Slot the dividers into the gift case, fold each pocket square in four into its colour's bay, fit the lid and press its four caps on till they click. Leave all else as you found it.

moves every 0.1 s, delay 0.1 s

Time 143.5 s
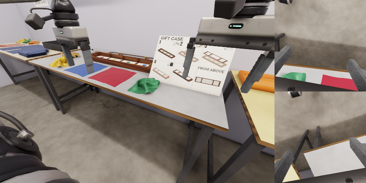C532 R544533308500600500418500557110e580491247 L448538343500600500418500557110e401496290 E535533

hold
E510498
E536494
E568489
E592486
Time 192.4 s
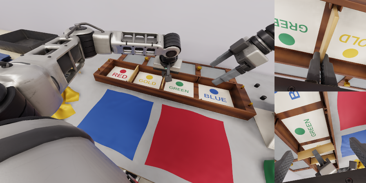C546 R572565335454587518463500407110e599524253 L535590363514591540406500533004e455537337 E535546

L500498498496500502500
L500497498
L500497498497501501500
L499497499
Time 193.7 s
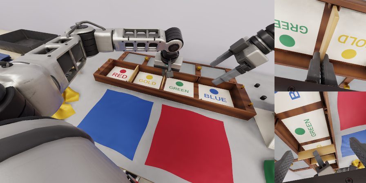C546 R572565335454587518463500407110e599524253 L535590362512593534406499533004e457537337 E535546

L500502500
hold
hold
L500505500
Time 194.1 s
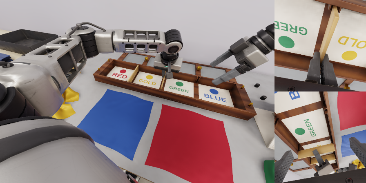C546 R572565335454587518463500407110e599524253 L535590362512593534406499533004e457537337 E535546

L500510500
L500512500
L500511500
L500511500
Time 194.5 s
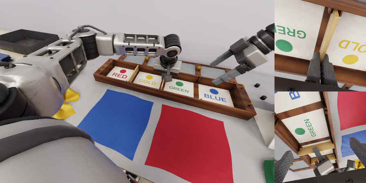C546 R572565335454587518463500407110e599524253 L535595362512593534406500533004e457539337 E535546

L500511500
L500508500
L500505500
L500504500
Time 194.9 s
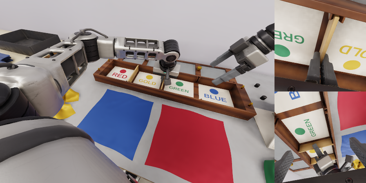C546 R572565335454587518463500407110e599524253 L535599362512593534406499533004e457541337 E535546

L500504500e500498500
hold
hold
hold
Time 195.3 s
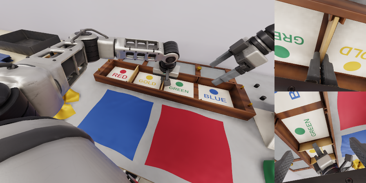C546 R572566335454587518463500407110e600524253 L535599362512593534406500533004e457541337 E535546

hold
L500502500500500500524
L500501500
hold
L500499500
